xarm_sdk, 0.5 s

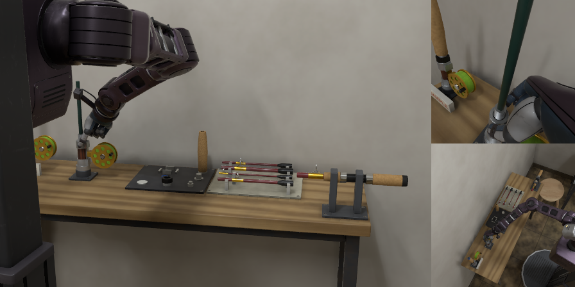R 546 160 91, -19 47 -86, 93 36 -1, 13, tips 14 21 104, 13 56 105, 6 37 53, -9 36 47, -18 35 43. Base. Camera -802 -627 537, 91 29 -28, 30 -95 0
arm.set_servo_cartesian([546.5, 159.9, 91.3, -179.5, -30.5, 110.9])
arm.set_gripper_position(139)
arm.move_thumb(14.1, 20.8, 104.1)
arm.move_index(13.0, 56.0, 105.1)
arm.move_middle(5.8, 37.3, 52.8)
arm.move_ring(-8.7, 36.2, 47.2)
arm.move_little(-18.2, 35.1, 43.0)
base.move(0.0, 0.0, 0.0)

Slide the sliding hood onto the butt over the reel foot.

arm.set_servo_cartesian([548.3, 156.5, 92.9, -179.4, -30.4, 110.9])
arm.set_gripper_position(283)
arm.move_thumb(13.5, 12.3, 104.2)
arm.move_index(13.8, 65.9, 105.4)
arm.move_middle(5.4, 36.7, 59.0)
arm.move_ring(-8.7, 35.7, 50.8)
arm.move_little(-18.3, 34.6, 46.1)
base.move(-0.1, -0.1, 0.0)
